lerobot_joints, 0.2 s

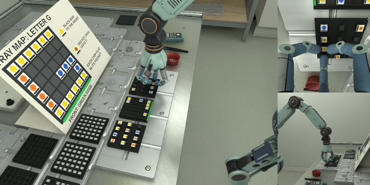R joints 22 35 97 4 41 20, 473 -201 20, 0 0 -100, 70 -71 1, 16, tips 0 -16 133, 13 8 133, -14 8 132. Torso joints 278. Base. Camera 508 445 606, 3 -71 -70, -100 1 -5
{"j1.pos": 22.2, "j2.pos": 35.1, "j3.pos": 96.7, "j4.pos": 4.3, "j5.pos": 40.9, "j6.pos": 20.3, "grip.pos": 11, "thumb_x.pos": 0.0, "thumb_y.pos": -16.1, "thumb_z.pos": 133.0, "index_x.pos": 13.4, "index_y.pos": 7.7, "index_z.pos": 133.1, "middle_x.pos": -13.7, "middle_y.pos": 8.1, "middle_z.pos": 132.3, "t1.pos": 278.3, "forward.pos": 0.0, "left.pos": 0.0, "turn_left.pos": 0.0}

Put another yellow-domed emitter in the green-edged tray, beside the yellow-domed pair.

{"j1.pos": 22.2, "j2.pos": 35.7, "j3.pos": 96.7, "j4.pos": 4.3, "j5.pos": 40.2, "j6.pos": 20.5, "grip.pos": 11, "thumb_x.pos": 0.0, "thumb_y.pos": -16.3, "thumb_z.pos": 133.0, "index_x.pos": 12.9, "index_y.pos": 7.3, "index_z.pos": 133.0, "middle_x.pos": -13.8, "middle_y.pos": 8.2, "middle_z.pos": 132.3, "t1.pos": 278.3, "forward.pos": 0.0, "left.pos": 0.0, "turn_left.pos": 0.0}
